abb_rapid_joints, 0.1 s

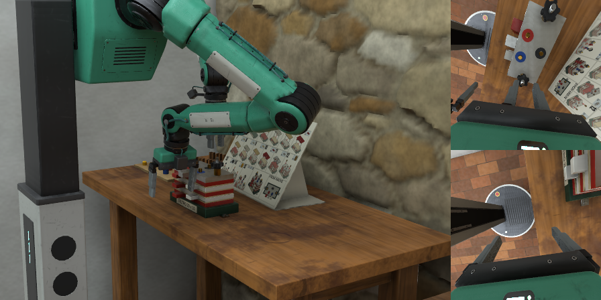R joints 48 32 -116 130 -153 72 22, 198 -67 946, -1 19 -98, 100 0 -1, 110. L joints 94 13 -130 116 74 -53 -152, 403 38 1036, 0 0 -100, 98 18 0, 30. Torso joints 897. Base. Camera -639 -1700 1457, 51 83 -21, 85 -53 0
T_ROB_R: MoveAbsJ [47.6,32.1,-116.4,130.1,-153.2,72.5,22.1], vmax, fine, tool0;
T_ROB_R: g_MoveTo 109.7;
T_ROB_L: MoveAbsJ [94.0,12.9,-130.5,115.8,73.9,-53.2,-152.4], vmax, fine, tool0;
T_ROB_L: g_MoveTo 29.8;
Set_torso [897.4];
Set_base [0.0,0.0,0.0];

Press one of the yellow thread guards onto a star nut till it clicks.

T_ROB_R: MoveAbsJ [47.6,32.0,-116.3,130.2,-153.1,72.6,22.1], vmax, fine, tool0;
T_ROB_R: g_MoveTo 110.0;
T_ROB_L: MoveAbsJ [93.1,21.0,-128.7,118.3,72.5,-56.2,-136.7], vmax, fine, tool0;
Set_base [-0.1,0.2,0.0];
